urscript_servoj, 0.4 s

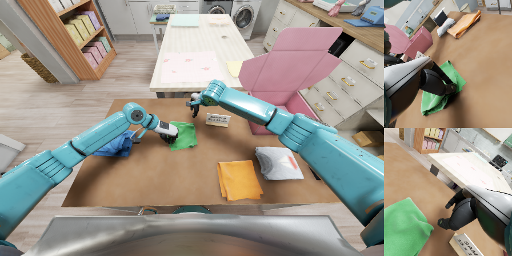R joints 66 17 -71 80 38 -61 56, 580 -6 887, -5 20 -98, 98 19 -2, 20, tips 15 22 124, 15 72 125, 6 43 74. L joints 45 35 -54 97 74 -65 -41, 438 96 834, -1 0 -100, -11 99 0, 0, tips 15 -37 125, 16 -51 126, 7 -45 63. Torso joints 320. Base. Head 0 54. Camera 137 0 1365, 58 0 -81, 0 -100 0
servoj([1.1545, 0.2932, -1.2466, 1.4043, 0.6690, -1.0733, 0.9832]) # right
rq_move(201) # right
set_thumb([0.015, 0.022, 0.124]) # right
set_index([0.015, 0.072, 0.125]) # right
set_middle([0.006, 0.043, 0.074]) # right
servoj([0.7865, 0.6046, -0.9478, 1.6938, 1.2833, -1.1385, -0.7069]) # left
rq_move(255) # left
set_thumb([0.015, -0.037, 0.125]) # left
set_index([0.016, -0.051, 0.126]) # left
set_middle([0.007, -0.045, 0.063]) # left
set_torso([0.320])
set_base([0.000, 0.000, 0.0000])
set_head([-0.0015, 0.9495])

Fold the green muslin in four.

rq_move(202) # right
set_middle([0.006, 0.043, 0.075]) # right
servoj([0.7617, 0.6331, -0.9433, 1.8008, 1.2168, -1.1310, -0.5710]) # left
set_thumb([0.017, -0.056, 0.118]) # left
set_index([0.021, -0.034, 0.119]) # left
set_middle([0.007, -0.045, 0.062]) # left
